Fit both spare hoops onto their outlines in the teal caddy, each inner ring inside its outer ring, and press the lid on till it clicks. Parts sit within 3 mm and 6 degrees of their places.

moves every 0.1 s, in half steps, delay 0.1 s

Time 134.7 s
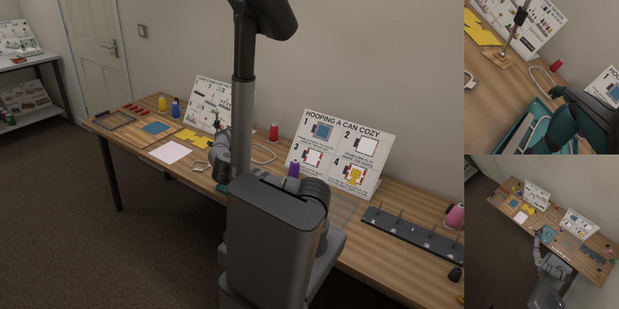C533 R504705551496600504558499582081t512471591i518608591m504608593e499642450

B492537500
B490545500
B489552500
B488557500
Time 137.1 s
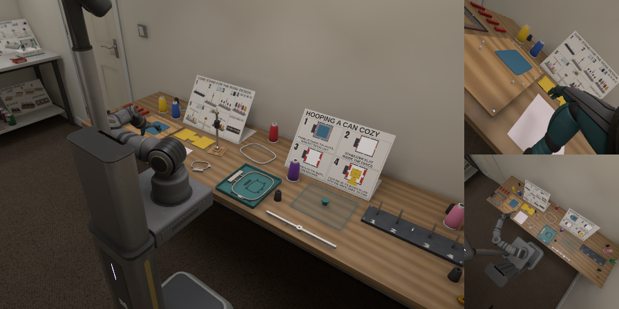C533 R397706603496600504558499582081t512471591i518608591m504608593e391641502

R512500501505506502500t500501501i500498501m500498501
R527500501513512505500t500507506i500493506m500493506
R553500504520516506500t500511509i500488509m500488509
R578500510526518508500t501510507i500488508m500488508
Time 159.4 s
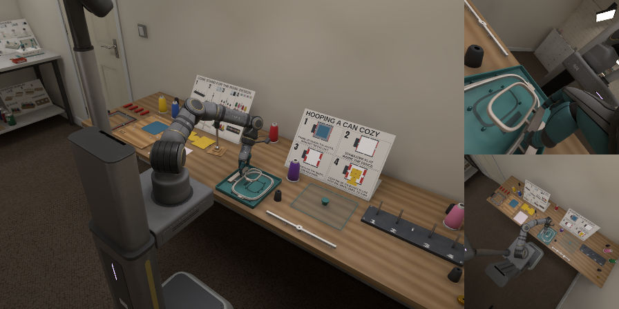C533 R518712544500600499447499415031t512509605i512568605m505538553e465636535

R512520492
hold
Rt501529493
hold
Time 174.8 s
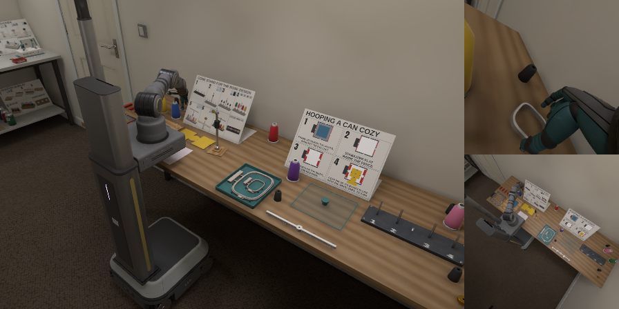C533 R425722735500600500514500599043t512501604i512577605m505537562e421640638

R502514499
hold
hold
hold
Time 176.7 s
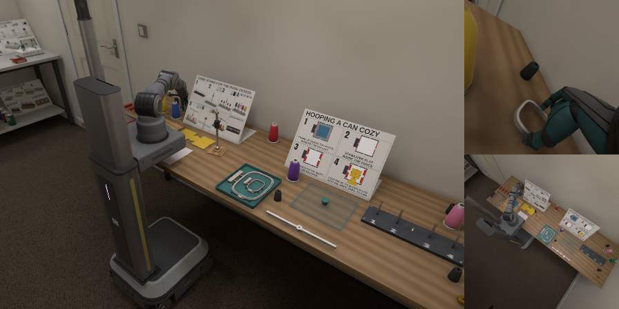C533 R425723735500600500513500599032t512508605i512568605m505537557e421642638

R462402480500484500500
R442386470500474500500
R440372462498474501500m500500498
R456358457
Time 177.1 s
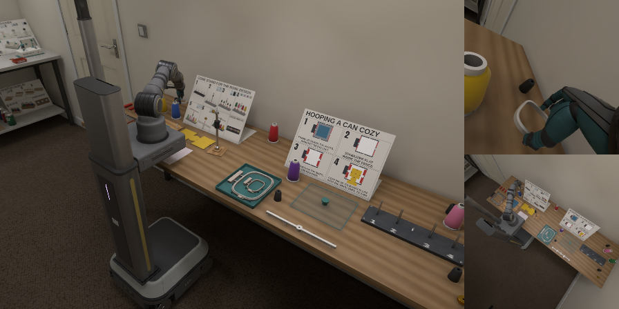C533 R418708732500600501505499600032t512508605i512567605m505537555e421628636

R488350450497498504500
R523350441496514502500m500501499
R553358429495528503500
R571372416495538503500
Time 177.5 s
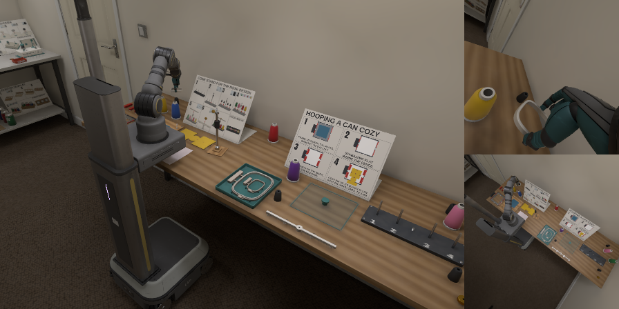C533 R416685725499600500504500600032t512508605i512567605m505537553e421610627

R585388403493544503500
R591402393493548503500
R596416385493550503500
R600428378492550502500
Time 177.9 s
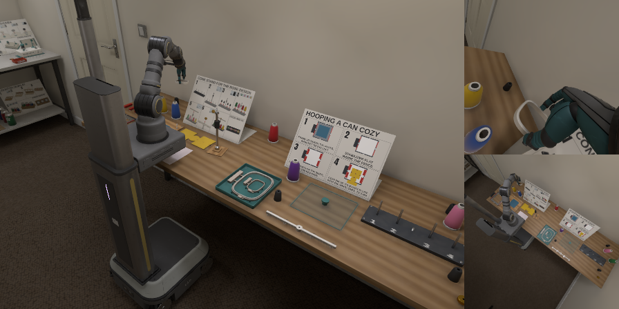C533 R429667710497600497527503596032t512508605i512567605m505538553e420594613

R603440375492550502500
R604450372492552502500
R605458370492552502500
R602466369491552500500
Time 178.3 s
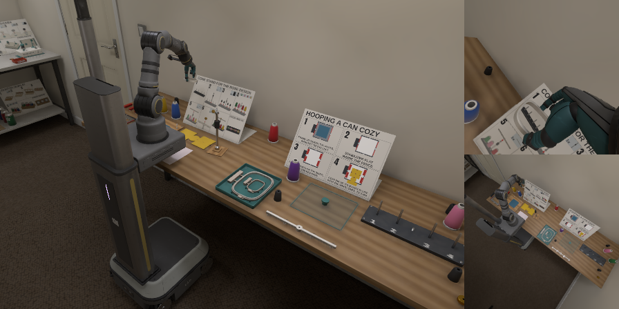C533 R445658690495600495552506585032t512508605i512567605m505538553e418585598

R603472366491550500500
R602480364489550501500
R603486361489550501500
R601492362489550501500
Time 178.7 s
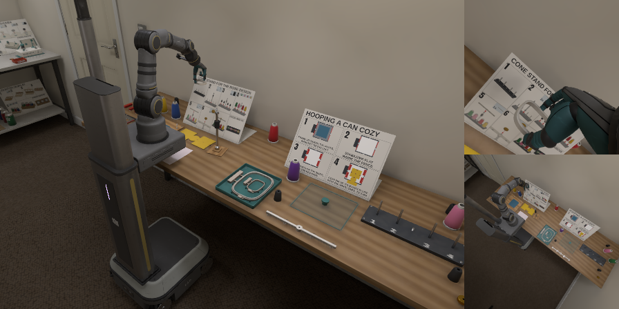C533 R460653669493600493573510568032t512508605i512567605m505538553e416581585

R600496360490550498500
R599498361490550498500
R598498360490550498500
R597500358490550498500
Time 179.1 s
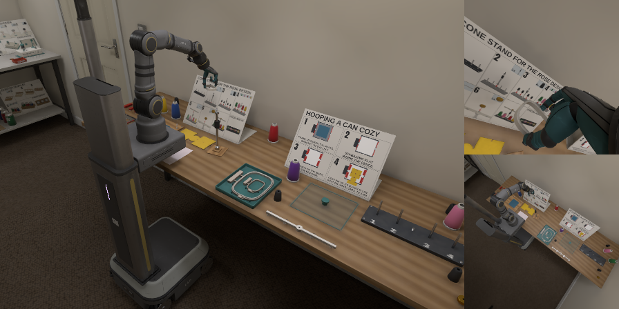C533 R476653647491599490588512546032t512508605i512567605m505538553e414580577

R596500356488550499500
R594502357488548497500
R592504358488548497500
R592508356489548496500
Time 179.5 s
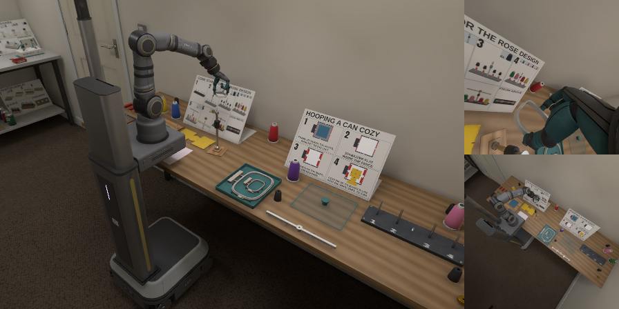C533 R491653624489599487597513520032t512508605i512567605m505538553e413580574

R589512355489546496500
R586518354489546494500
R583526356489544494500
R580534355489544494500
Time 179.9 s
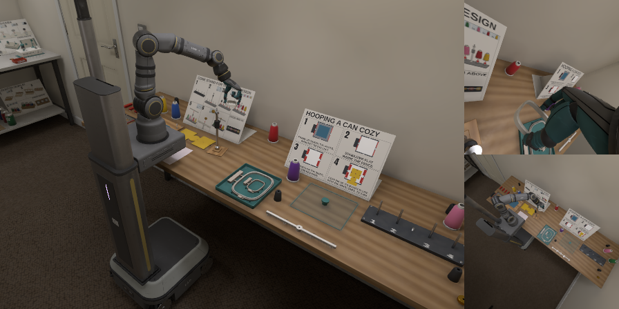C533 R504655601487598485599512494032t512508605i512567605m505538553e416580575

R578544355489542494500
R576552354489542494500
R571562359489540494500
R566572361489538494500
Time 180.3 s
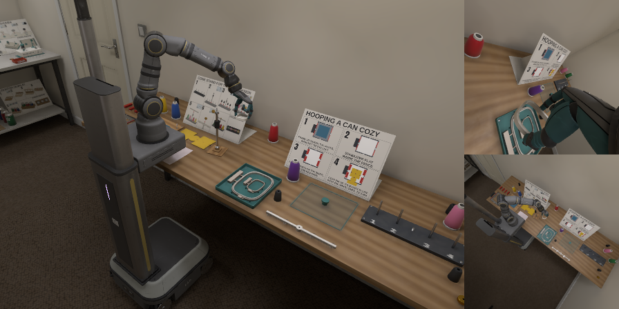C533 R516662578486597483595509470032t512508605i512567605m505538553e425582580

R561586366489536494500t499515498i502485498
R556598370490534493500
R550612380491530495500
R544624391491526495500
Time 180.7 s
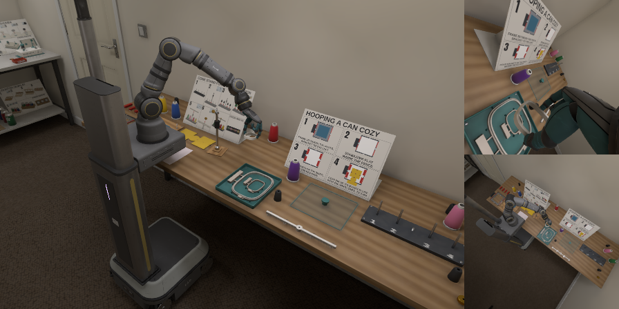C533 R526675557484597480587504451032t511508604i513567605m505538553e439588585

R535636404493522494500
R526644413494518496500t502515499
R515640427
R507626444496506497500
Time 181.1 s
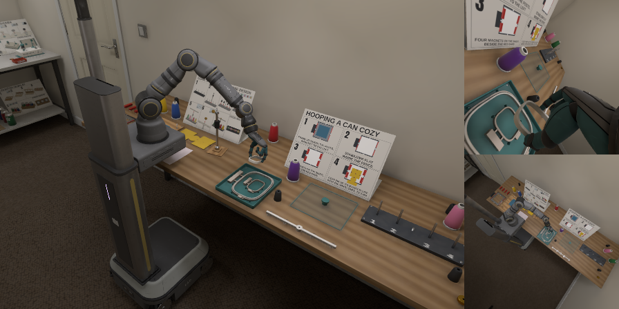C533 R531696541483596479580501441032t511508604i513567605m505538553e456601588

R503602463
R500572482
R501544493
R501522497
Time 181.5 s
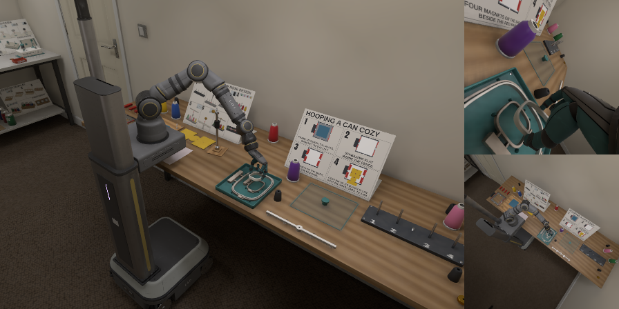C533 R532712535483596478579500439032t511508604i513567605m505538553e466613588

R500510500
hold
hold
hold
Rt502515499
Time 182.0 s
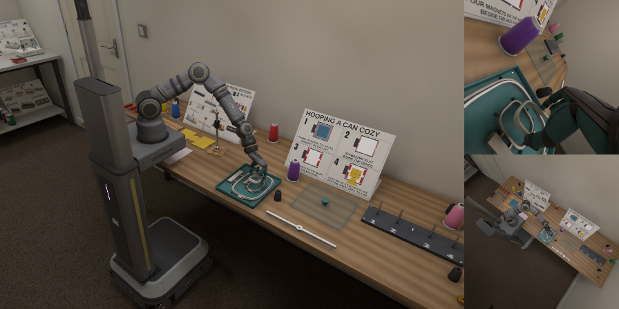C533 R532714535484596478579500439032t511508604i513567605m505538553e467615589

hold
hold
R499500503
hold
hold
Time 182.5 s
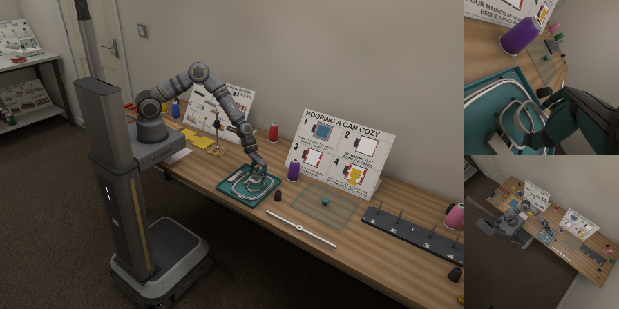C533 R532714535484596478579500439032t512508605i513567605m505538553e467615589

R500500500
hold
hold
Rt502515499m499497500
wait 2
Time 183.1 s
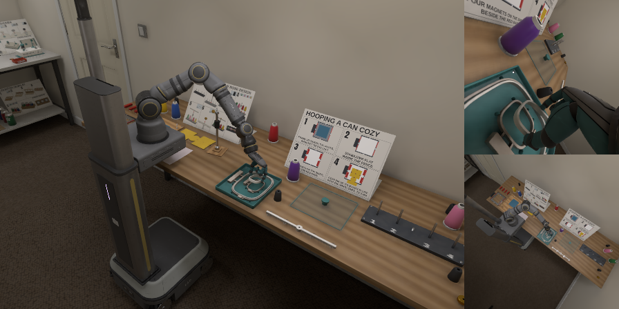C533 R532714535484596478579500439032t512508605i513567605m505537553e467615589

Rm500498500
hold
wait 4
R499508503499502503500
R499516503497504504500
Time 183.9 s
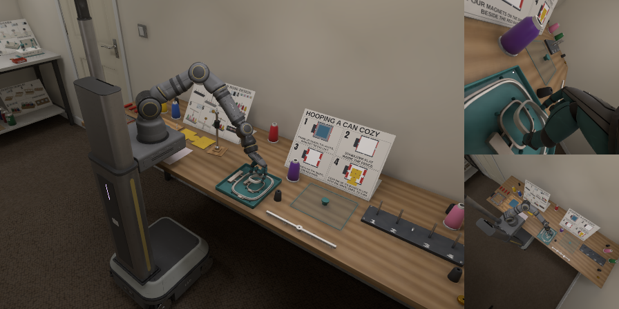C533 R532714535484596478579500439030t513508605i513567605m505534553e467615589

R499522503
R500522500
R500516500
R500512500
